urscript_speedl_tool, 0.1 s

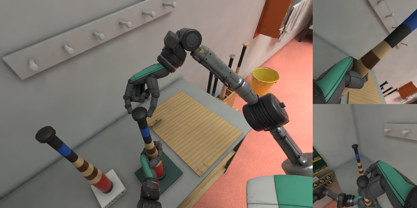R -84 347 287, -18 74 -64, -96 1 28, 25, tips 15 20 125, 15 76 125, 6 43 74, -10 41 65, -22 39 59. L -52 619 318, 62 11 78, 78 1 -63, 0, tips 18 -52 118, 22 -61 122, 5 -41 108, -12 -88 122, -39 -108 100. Base. Camera 839, -9 75 66, 99 11 0

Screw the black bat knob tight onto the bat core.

speedl(in_tool([0.000, 0.000, 0.000, -0.45, 0.01, 0.50]), a=5) # right
rq_move(233) # right
set_thumb([0.005, 0.070, -0.015]) # right
set_index([0.010, -0.080, -0.015]) # right
set_middle([0.000, 0.000, -0.021]) # right
set_ring([0.000, 0.000, -0.013]) # right
set_little([0.000, 0.000, 0.000]) # right
speedl(in_tool([0.000, 0.000, 0.000, 0.00, 0.00, 0.00]), a=5) # left
rq_move(255) # left
set_thumb([0.000, 0.000, 0.000]) # left
set_index([0.000, 0.000, 0.000]) # left
set_middle([0.000, 0.000, 0.000]) # left
set_ring([0.000, 0.000, 0.000]) # left
set_little([0.000, 0.000, 0.000]) # left
set_base([0.000, 0.000, 0.00])
